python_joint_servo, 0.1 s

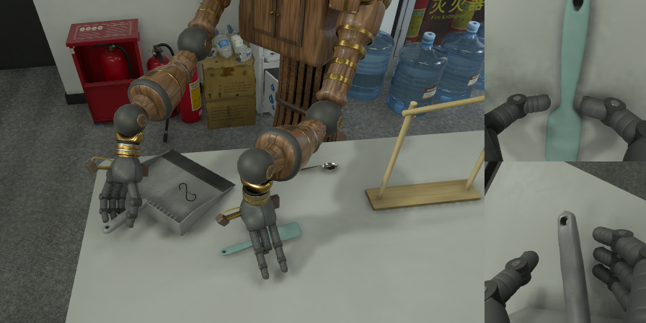R joints 60 -18 29 6 -48 109, 847 60 806, 59 37 -72, 1 -89 -45, 58, tips 0 -38 145, 23 37 146, 0 38 146, -23 37 146. L joints 41 9 69 2 -106 55, 672 333 754, 6 8 -99, -49 -86 -10, 28, tips 0 24 129, 23 -102 130, 0 -22 130, -23 -100 131. Torso joints 629. Camera 1147 683 1584, -56 -46 -69, -63 78 -1
right.servo_j([1.054, -0.319, 0.505, 0.098, -0.844, 1.898])
right.gripper.move(0.058)
right.move_thumb(0.000, -0.038, 0.145)
right.move_index(0.023, 0.037, 0.146)
right.move_middle(0.000, 0.038, 0.146)
right.move_ring(-0.023, 0.037, 0.146)
left.servo_j([0.723, 0.149, 1.200, 0.035, -1.858, 0.968])
left.gripper.move(0.028)
left.move_thumb(0.000, 0.024, 0.129)
left.move_index(0.023, -0.102, 0.130)
left.move_middle(0.000, -0.022, 0.130)
left.move_ring(-0.023, -0.100, 0.131)
torso.move(0.629)

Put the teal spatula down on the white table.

right.servo_j([1.054, -0.318, 0.506, 0.098, -0.844, 1.899])
right.gripper.move(0.059)
right.move_index(0.023, 0.036, 0.146)
right.move_middle(0.000, 0.037, 0.146)
right.move_ring(-0.023, 0.036, 0.146)
left.servo_j([0.724, 0.147, 1.198, 0.033, -1.857, 0.966])
left.move_index(0.023, -0.103, 0.130)
left.move_ring(-0.023, -0.104, 0.128)
